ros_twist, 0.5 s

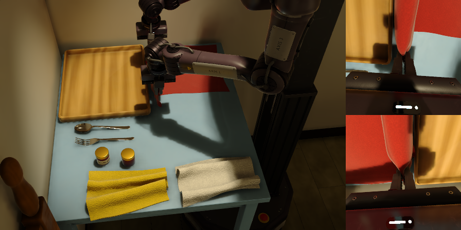R 343 -281 79, 0 -12 -99, 100 0 0, 5. L 341 -49 79, 0 -17 -98, -100 0 0, 4. Base. Camera 405 903 1039, -8 -65 -75, -99 12 0

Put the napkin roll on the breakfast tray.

right_twist: {linear: {x: 0.058, y: 0.000, z: -0.036}, angular: {x: 0.01, y: -0.07, z: 0.01}}
right_gripper: {position: 0.006}
left_twist: {linear: {x: 0.055, y: 0.000, z: -0.041}, angular: {x: 0.00, y: -0.07, z: 0.01}}
left_gripper: {position: 0.005}
cmd_vel: {linear: {x: 0.000, y: 0.000}, angular: {z: 0.000}}
